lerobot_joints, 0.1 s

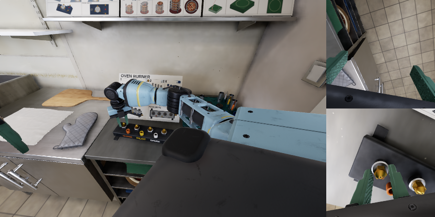R joints 93 41 -75 66 77 -91 -129, 595 -351 67, 0 0 -100, -46 -89 1, 28. L joints 143 16 -99 90 -57 91 -108, 431 31 340, 0 0 -100, 0 100 0, 110. Torso joints 472. Base. Head -55 36. Camera 120 -72 537, 46 -66 -59, -82 -57 0
{"right_j1.pos": 92.9, "right_j2.pos": 40.6, "right_j3.pos": -74.7, "right_j4.pos": 65.8, "right_j5.pos": 77.4, "right_j6.pos": -90.6, "right_j7.pos": -128.8, "right_grip.pos": 25, "left_j1.pos": 142.6, "left_j2.pos": 15.9, "left_j3.pos": -99.3, "left_j4.pos": 90.1, "left_j5.pos": -56.8, "left_j6.pos": 91.2, "left_j7.pos": -108.3, "left_grip.pos": 100, "t1.pos": 471.9, "forward.pos": 0.0, "left.pos": 0.0, "turn_left.pos": 0.0, "pan.pos": -55.0, "tilt.pos": 36.0}

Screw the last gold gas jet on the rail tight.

{"right_j1.pos": 93.0, "right_j2.pos": 40.6, "right_j3.pos": -74.7, "right_j4.pos": 65.6, "right_j5.pos": 77.5, "right_j6.pos": -90.7, "right_j7.pos": -129.0, "right_grip.pos": 0, "left_j1.pos": 142.6, "left_j2.pos": 15.9, "left_j3.pos": -99.3, "left_j4.pos": 90.1, "left_j5.pos": -56.8, "left_j6.pos": 91.2, "left_j7.pos": -108.2, "left_grip.pos": 100, "t1.pos": 471.9, "forward.pos": 0.1, "left.pos": -0.1, "turn_left.pos": 0.0, "pan.pos": -54.9, "tilt.pos": 36.0}
